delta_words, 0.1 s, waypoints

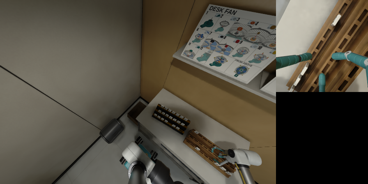R 677 989 -14, -1 100 0, 63 0 78, 50, tips 0 -32 199, 27 16 199, -27 16 199. Base. Camera 1127, 0 83 56, 100 1 0

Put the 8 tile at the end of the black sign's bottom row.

R right 86 down 15 near 91 tipaway 0 close 1t500500500i500500500m500500500 B500500500
